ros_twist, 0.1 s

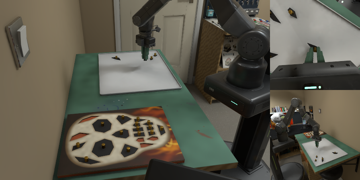R 279 -485 72, 0 0 -100, -21 98 0, 11. Base. Camera 911 547 571, -41 -75 -51, -88 48 0

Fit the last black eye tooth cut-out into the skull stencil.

twist: {linear: {x: 0.154, y: 0.249, z: 0.005}, angular: {x: 0.02, y: -0.01, z: -0.62}}
gripper: {position: 0.000}
cmd_vel: {linear: {x: 0.000, y: 0.000}, angular: {z: 0.00}}
